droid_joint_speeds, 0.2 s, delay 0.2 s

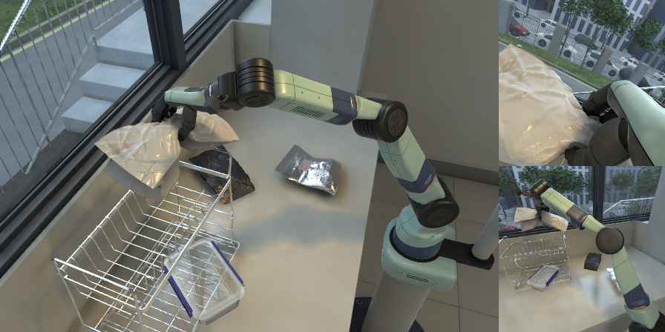R joints -22 35 39 30 -61 68 53, 662 341 1342, 42 21 -88, 90 -18 39, 35, tips 15 19 124, 20 68 125, 4 69 125, -12 63 122, -28 65 109. Camera 258 963 1892, 24 -70 -67, -95 -32 -1

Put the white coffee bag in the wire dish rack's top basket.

[-0.05, 0.35, 0.11, -0.12, -0.10, -0.35, -0.13, 0.80, 0.000, 0.000, 0.000, 0.000, 0.000, 0.000, 0.000, 0.000, 0.000, 0.000, 0.000, 0.000, 0.000, 0.000, 0.000]
